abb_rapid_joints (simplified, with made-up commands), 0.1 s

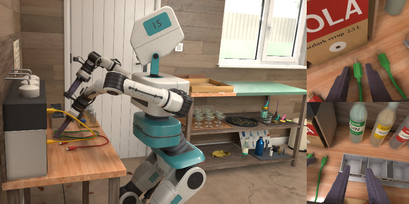R joints 147 77 -119 131 -92 84 -122, 436 -327 174, 56 -5 -83, -9 -100 0, 34. L joints 109 -6 -112 87 -105 56 -100, 520 -143 19, 52 -22 -83, -38 -92 0, 34. Torso joints 200. Base. Camera 734 1327 551, -44 -87 -23, -90 44 6
T_ROB_R: MoveAbsJ [147.1,76.5,-118.8,130.7,-91.9,84.2,-122.3], v10, fine, tool0;
T_ROB_R: g_MoveTo 34.4;
T_ROB_L: MoveAbsJ [109.1,-5.8,-112.3,87.2,-104.9,56.3,-99.9], v10, fine, tool0;
T_ROB_L: g_MoveTo 34.4;
Set_torso [199.7];
Set_base [0.0,0.0,0.0];

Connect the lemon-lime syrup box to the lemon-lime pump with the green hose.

T_ROB_L: MoveAbsJ [109.1,-6.0,-112.3,87.0,-104.9,56.7,-99.4], v10, fine, tool0;
T_ROB_L: g_MoveTo 0.4;
Set_base [-0.1,0.0,0.0];
